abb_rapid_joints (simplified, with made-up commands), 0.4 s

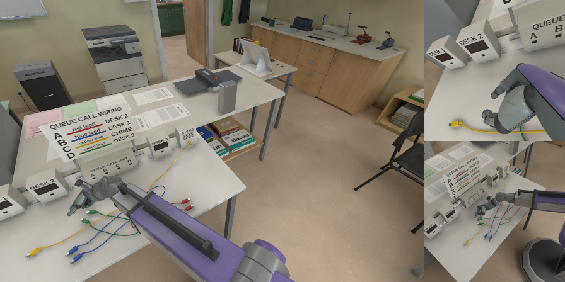R joints -17 79 92 43 -41 33, 681 329 102, -7 87 -48, 91 -13 -38, 9, tips 15 28 122, 15 67 123, 6 36 87, -8 31 78, -18 32 70. Torso joints 681. Base. Camera 23 121 828, 60 -45 -66, -60 -80 0
MoveAbsJ [-16.7,78.8,91.6,43.4,-40.9,32.6], v10, fine, tool0;
g_MoveTo 8.8;
Set_thumb [15.1,28.0,121.8];
Set_index [15.1,67.2,122.8];
Set_middle [5.8,36.5,86.8];
Set_ring [-8.4,31.3,77.7];
Set_little [-18.4,32.1,70.0];
Set_torso [681.1];
Set_base [0.0,0.0,0.0];

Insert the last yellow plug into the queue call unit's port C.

MoveAbsJ [-25.5,77.8,121.3,38.0,-33.8,24.7], v300, fine, tool0;
Set_thumb [14.6,28.0,121.4];
Set_index [15.3,67.7,122.8];
Set_middle [5.7,36.7,86.3];
Set_ring [-8.3,31.2,77.4];
Set_little [-18.1,32.3,70.5];
